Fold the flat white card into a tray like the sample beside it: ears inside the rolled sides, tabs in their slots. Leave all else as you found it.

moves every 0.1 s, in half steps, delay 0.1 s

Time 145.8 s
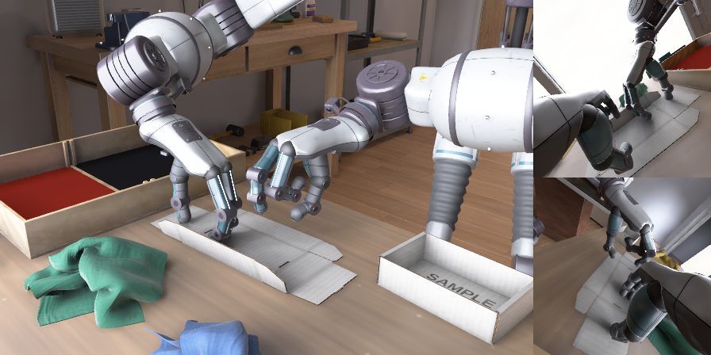C522 R479595438500600500576500435062t521517653i530599654m506600654e477535560 L508587430465590472570544556036t523481641i523403642m508446593e644534400

L524508528492500509500
Rt502499501 L524524528496500505500e514522512
L513534516500500500500e505516510
Ri499505500 L499540502504500495500e499512507
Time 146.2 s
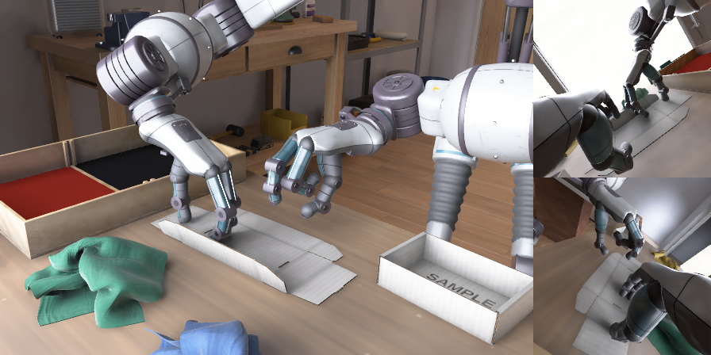C522 R479595438501600499576499435062t522517653i530598655m506600654e477535560 L513588436459585468567552554036t523481641i523403642m508446593e648540403

Rt501499500 L492532494e496506505
Ri499506500 L494516495
hold
Rt500499500
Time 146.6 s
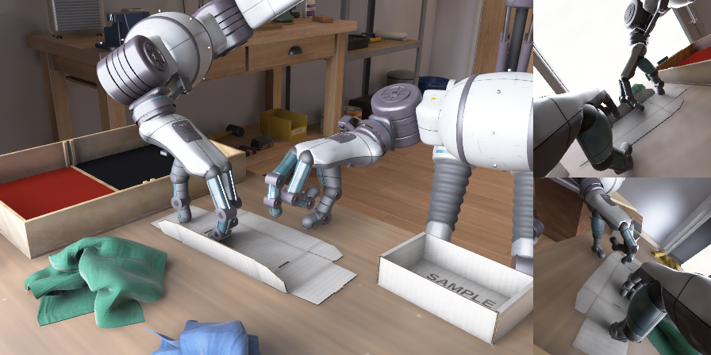C522 R479595438500600500576500435062t522517654i530599655m506600654e477535560 L513593435461587469567550554036t523481641i523403642m508446593e648541404

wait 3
L492506494
Rt500498500
Ri498506501 L493506496
Rt499498500
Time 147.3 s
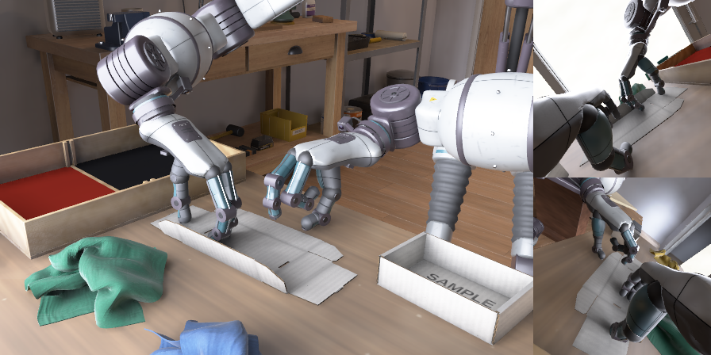C522 R479595438500600500576500435062t522517653i530599655m506600654e477535560 L512593435461587469567550554036t523481641i523403642m508446593e648541404

hold
hold
L494508495508500491500
L492512491517500477500
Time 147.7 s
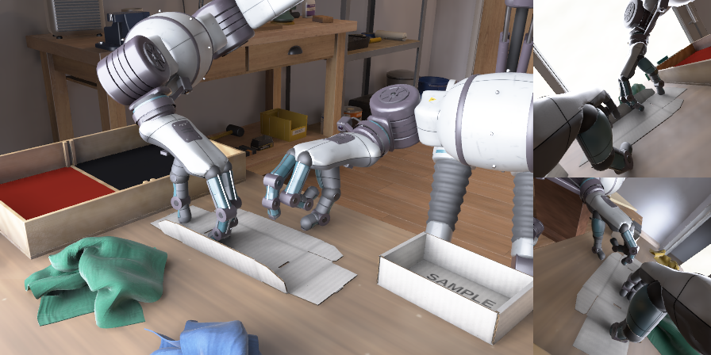C522 R479595438500600499576499435062t522517653i530599655m506600654e477535560 L512593435461587469568549555036t523481641i523403642m508446593e648541404

L489514488523500470500e475470486
L488518490524500468500e471468488
L488520490522500471500e471472491
Ri499507501 L488520487521500476500e474476494
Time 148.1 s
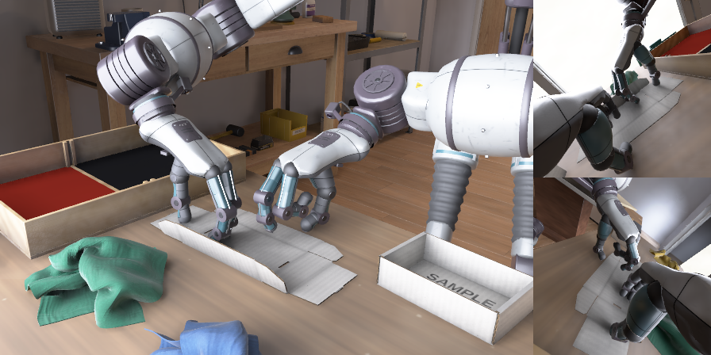C522 R479595438500600499576499435062t522517653i530599655m506600654e477535560 L512596435478596482575529560036t523480641i523403642m508446593e644536402

L485518484514500483500t500501500
L481514479
L484512481
Lt500501501
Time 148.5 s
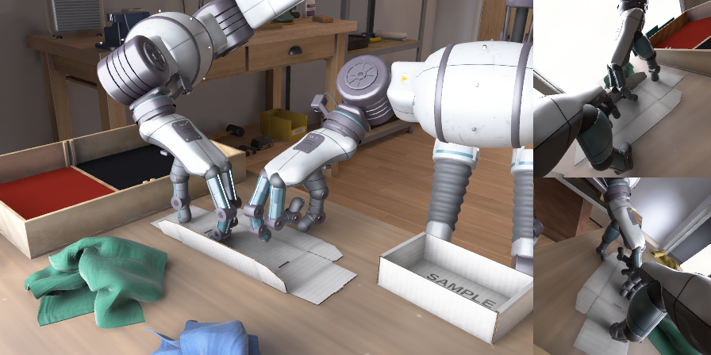C522 R479595438500600499576499435062t521517653i530599655m506600654e477535560 L510597433490599492578513562037t523481640i523403642m508446593e639532401

hold
hold
L491512489
L489512485
Ri499508500 L490512487t500498500
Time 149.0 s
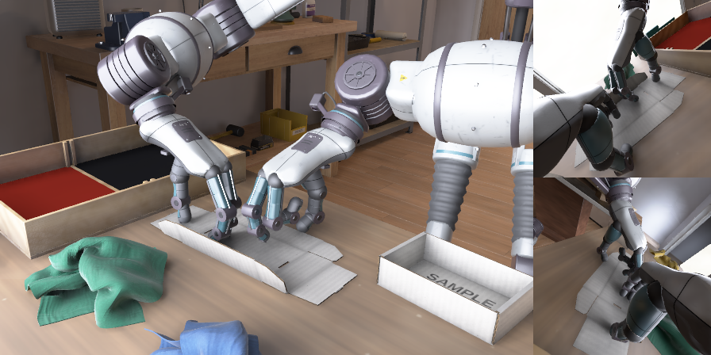C522 R479595438500600499576499435062t521517653i530599655m506600654e477535560 L509597432490599492578512562039t523483641i523403642m508446593e639532401

L492510488t500496499
L492506491t499495499
Rt499497500i500508501 L492502491
L491496489t499494498
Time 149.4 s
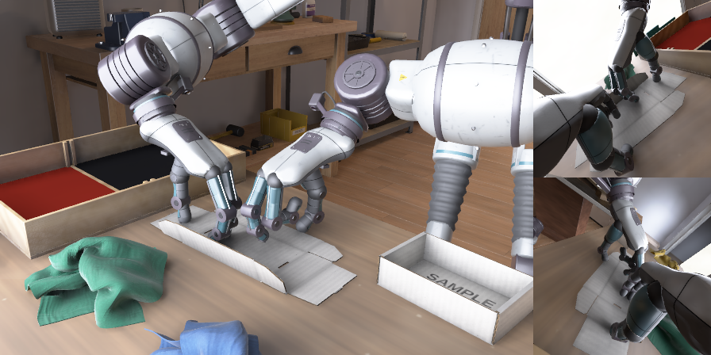C522 R479595438500600500576500435062t522517653i529599654m506600654e477535560 L509597432490599492578512562039t523483642i523403642m508446593e638532401

L491492489
L489490488
L488490487t500494497
L488488487495498506500e501492496
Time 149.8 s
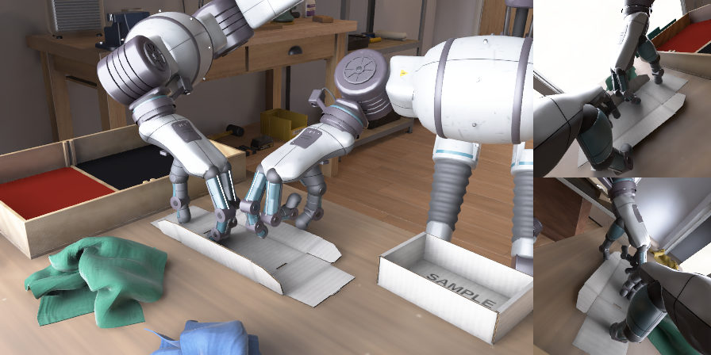C522 R478595438500600499576500435062t522517653i529599654m506600654e477535560 L509595431490599492578513562038t522482642i523403642m508446593e639531400

L488484487488498514500t500494497e508498497
Rt498498500 L489484488483500523500t501494497e517510499
Ri502508501 L489486491478500529500t501494497e523522504
Rt497498500 L491488489476500532500t501494497e525528508
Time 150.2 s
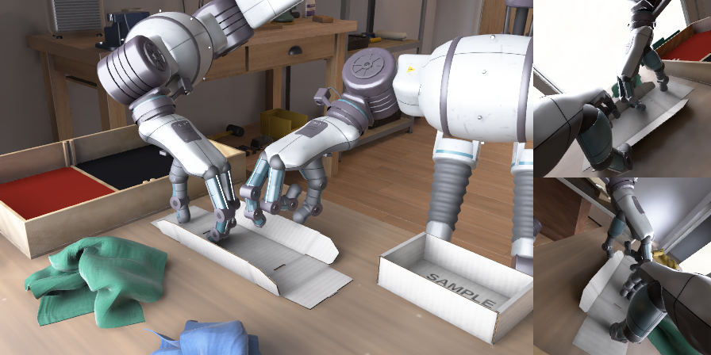C522 R478595438500600499575500434063t522516653i529599654m506600654e477535560 L508591430482597486576523561037t522482641i523403642m508446593e640531399

L492490491476498532500e524530512
L506498508481498523500e522530511
L520500525487500515500t502499501e522528511
Ri502507502 L527510533491500511500t502500501e522528511
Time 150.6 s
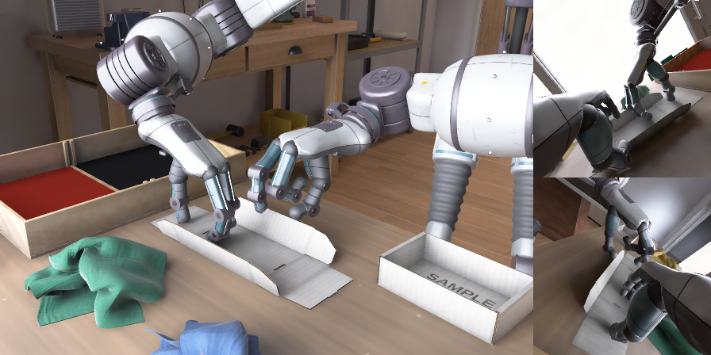C522 R478595437500600499575500434063t522516653i529599654m506600654e477535561 L508587430463588470569548555032t522477638i523403642m508446593e645536401

L525522529495500506500t501503502e518526513
Rt497499500 L513534516500500500500t500504502e509520511
L499536502504500495500t499503501e502510507
Rt499500500i502508500 L494526495e497504503
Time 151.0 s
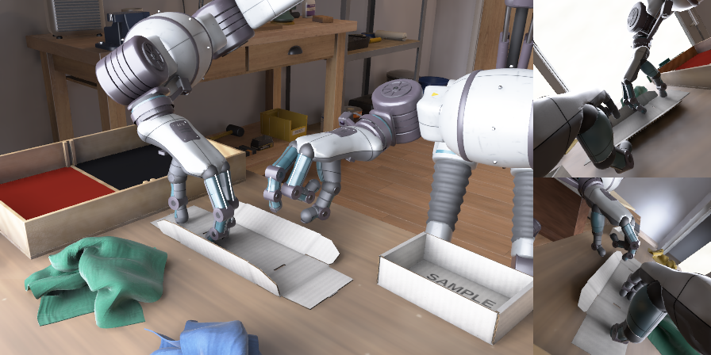C522 R478595437500600498575499434064t520515653i530599655m506600654e477535561 L512590435460586468567552554034t524479640i523403642m508446593e649541403

Lt499501500
Rt499501500
hold
Rt500501500
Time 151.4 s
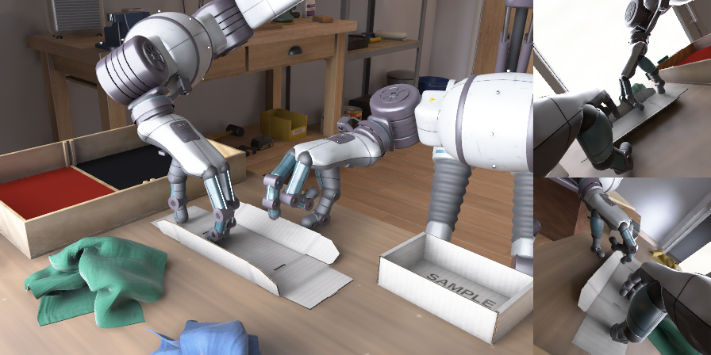C522 R478595437500600499575499434064t520515653i530600655m506600654e477535561 L512593435461587469568550554036t523481641i523403642m508446593e648541404

Ri502507501
Rt500502500 L492504491501502498500
Ri502506501 L487504481501504498500
L482502474500506500500
Rt500502500 L480502475500506500500
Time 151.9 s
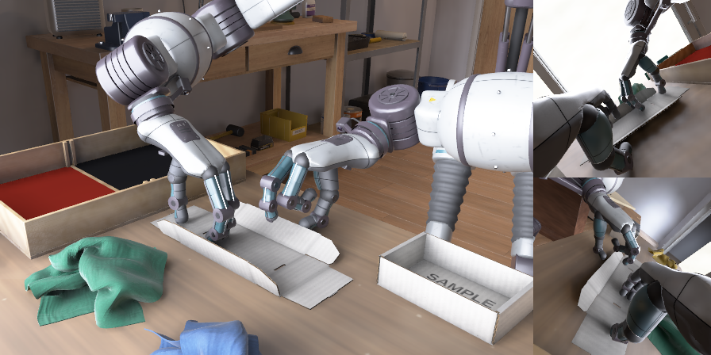C522 R478595437500600499575499434064t521516653i530600655m506600654e477535560 L511593433461587470569549553036t523481641i523403642m508446593e648540403

Rt501502500 L478496476e495482490
Rt501503500 L478488479e491480489
Ri501506501 L478482479
L478484476
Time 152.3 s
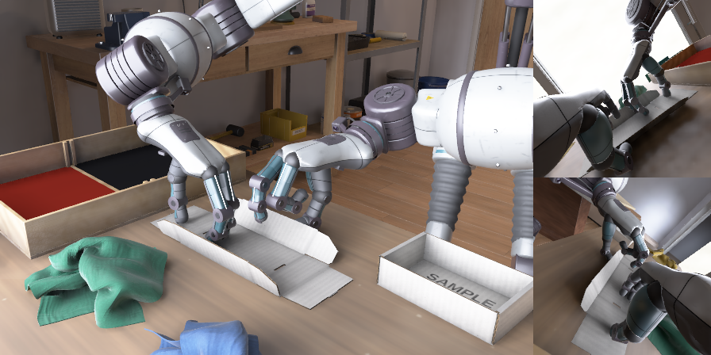C522 R478595437500600499575499434064t521516653i530600655m506600654e477535560 L507591428460587470570550552037t523481641i523403642m508446593e647537401

L474488472
Ri501505500 L472498471503502497500e485482493
Rt501504500 L474504472504502495500e482482493
L474510472505500494500t500498499e484486497
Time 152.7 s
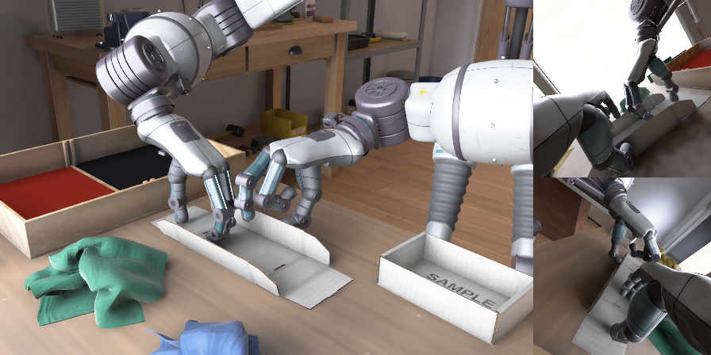C522 R478595437500600499575499434064t521516653i530600654m506600654e477535560 L502589424461588472571548552038t523482641i523403642m508446593e645534400

Rt502504500i501504501 L477514475505500494500t500497499e484490500
L478518479504500495500e486492501
L493512489503506497500
Ri501504502 L516498500499516502500t500498500
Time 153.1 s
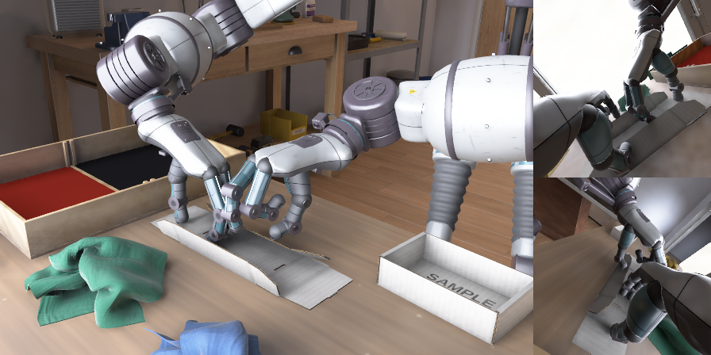C522 R478595437499600499575500434064t521516653i530600654m506600654e477535560 L499590420464590474572544553036t523481640i523403642m508446593e641531400

Ri501503502 L535492506496526505500
L550496509496530507500e576480470
Rt502504500 L559504505498532506500t499500500e584478469
L561512497500536506500e590478472
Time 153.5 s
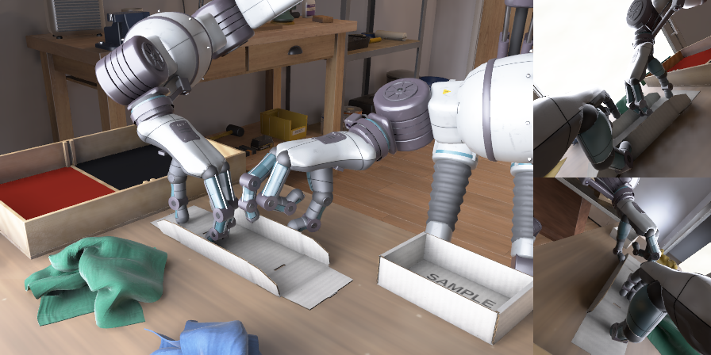C522 R478595437500600499576499434063t521516653i530599655m506600654e477535560 L507588422457588479580547538035t523479640i523403642m508446593e651528395

L554514486500538506500t500501500e585472475
Rt502504500 L544512479500538503500e569464477
L528510482501530498500t500501500
L512508489501516498500
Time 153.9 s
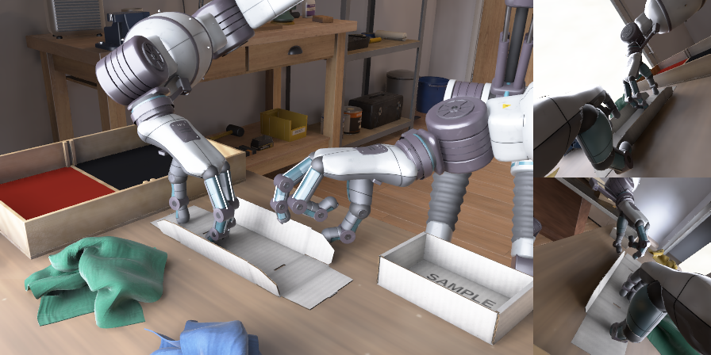C522 R478595437500600499576499434062t522517653i530599655m506600654e477535560 L517589420451587490585550516035t523480640i523403642m508446593e668522390

Ri501504500
hold
hold
hold
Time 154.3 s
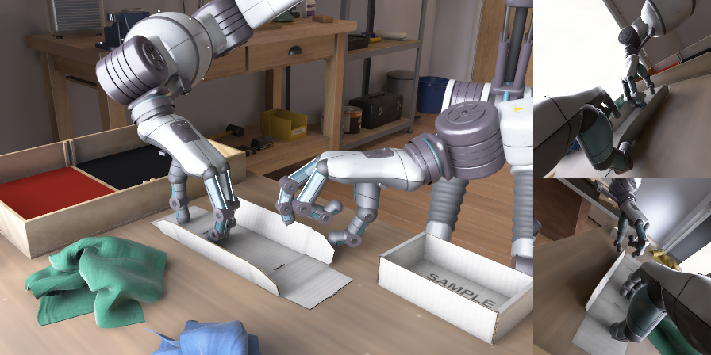C522 R478595437500600499576499434062t522518653i530600654m506600654e477535560 L518590420451587492586550512036t523480640i523403642m508446593e670520388

L498504499
hold
Rt501502500 L498504499
hold
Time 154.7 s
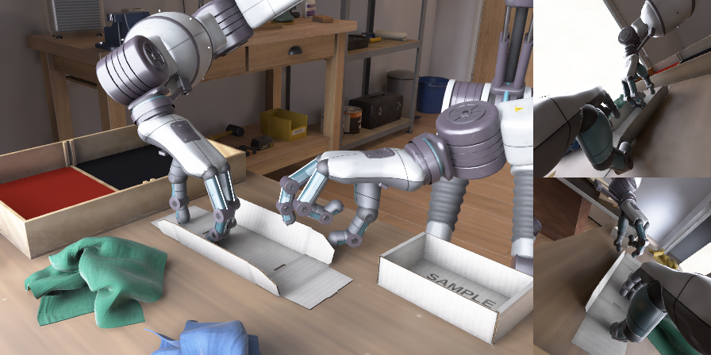C522 R478595437500600499576500434062t522518653i530600654m506600654e477535560 L519590420451587493586550512036t523480640i523403642m508446593e670520388

Rt501501501
hold
L494504495501502498500
Ri501503501 L479504485501516498500
Rt500501500 L464504475500532500500
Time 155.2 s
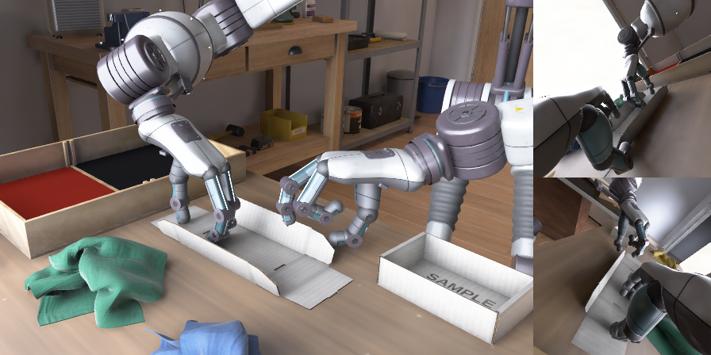C522 R478595437499600499575500434061t522518654i530599654m506600654e477535560 L519590420451587493586550512036t523480640i523403642m508446593e670519388

Ri501503502 L460504473500538500500
L462504480503538500500
Rt500500499 L463500494502538501500
L465500507502538504500
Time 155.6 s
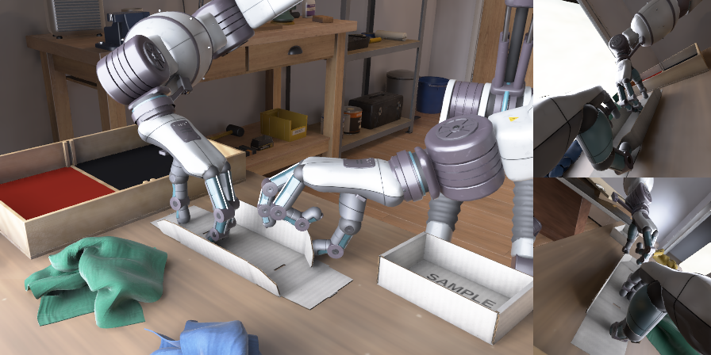C522 R478595437500600499575499434061t522517654i530599655m506600654e477535560 L511590416450587507586550488036t523481640i523403642m508446593e663513386

L472500521503538508500t500500501
L477500527507534514500
Ri502504500 L480500530507530514500
L481502528507526511500
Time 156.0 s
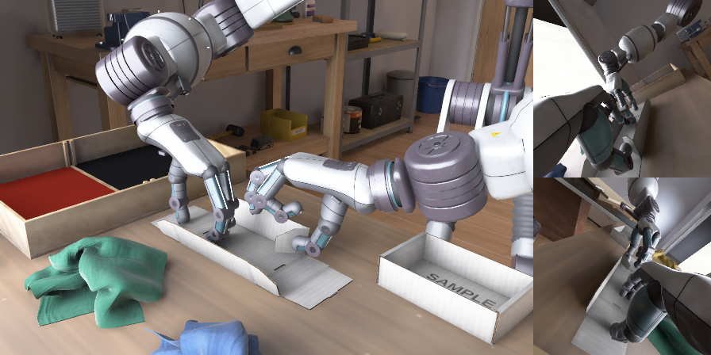C522 R478595437501600498575498434062t522517653i530599655m506600654e477535560 L506589422448582523576557468037t522481641i523403642m508446593e657516388

L482500524507526511500
L486504522506524508500
Rt500500501 L500504497501522498500t501500499e475496502
L516506475493522489500
